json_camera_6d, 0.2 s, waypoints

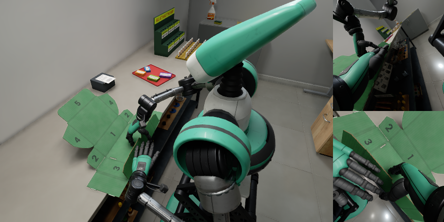R -119 148 935, 31 76 58, -95 22 22, 79, tips 18 8 125, 21 102 125, 4 101 126, -12 107 121, -28 104 102. L -85 251 883, 0 35 93, -10 93 -35, 30, tips 56 -104 74, 27 -144 97, 4 -153 102, -18 -145 98, -40 -122 86. Base. Camera 1594, 3 -77 -63
{"right": {"position": [-0.119, 0.148, 0.935], "rotation": [-0.038, 0.616, -0.787, -0.949, 0.224, 0.222], "gripper": 0.079, "thumb": [0.018, 0.008, 0.125], "index": [0.021, 0.102, 0.125], "middle": [0.004, 0.101, 0.126], "ring": [-0.012, 0.107, 0.121], "little": [-0.028, 0.104, 0.102]}, "left": {"position": [-0.085, 0.251, 0.883], "rotation": [0.995, 0.095, -0.038, -0.102, 0.930, -0.353], "gripper": 0.030, "thumb": [0.056, -0.104, 0.074], "index": [0.027, -0.144, 0.097], "middle": [0.004, -0.153, 0.102], "ring": [-0.018, -0.145, 0.098], "little": [-0.040, -0.122, 0.086]}, "base": [0.000, 0.000, 0.000]}

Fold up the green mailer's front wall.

{"right": {"position": [-0.119, 0.154, 0.942], "rotation": [-0.038, 0.612, -0.790, -0.936, 0.254, 0.242], "gripper": 0.088, "thumb": [0.018, 0.008, 0.125], "index": [0.021, 0.107, 0.124], "middle": [0.004, 0.118, 0.123], "ring": [-0.012, 0.107, 0.121], "little": [-0.028, 0.104, 0.102]}, "left": {"position": [-0.084, 0.250, 0.879], "rotation": [0.995, 0.090, -0.053, -0.103, 0.926, -0.363], "gripper": 0.030, "thumb": [0.056, -0.104, 0.074], "index": [0.027, -0.144, 0.097], "middle": [0.004, -0.154, 0.102], "ring": [-0.018, -0.144, 0.098], "little": [-0.042, -0.121, 0.087]}, "base": [0.000, 0.000, 0.000]}
